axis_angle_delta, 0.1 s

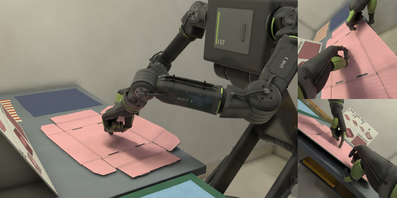R 450 -117 17, 45 12 -89, 85 24 46, 27, tips 16 18 106, 16 76 108, 6 44 74, -10 40 66, -21 39 60. L 537 16 13, -1 -1 -100, -23 97 0, 0, tips 33 -78 94, 29 -110 122, 5 -40 64, -10 -37 58, -22 -38 55. Base. Camera 981 828 438, -53 -79 -31, -84 54 3

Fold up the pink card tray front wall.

right position: 0.4 0.0 0.0; gripper: 2.7; thumb: 0.0 0.0 0.0; index: 0.0 -0.1 -0.1; middle: 0.0 0.0 0.0; ring: -0.1 0.0 0.0; little: 0.0 0.1 0.0
left position: 0.0 0.0 -0.4; thumb: 0.0 -0.1 0.1; index: 0.0 0.0 0.0; middle: 0.0 0.0 0.0; ring: 0.0 0.0 0.0; little: 0.1 0.0 0.0
base: 0.0 0.0 0.0
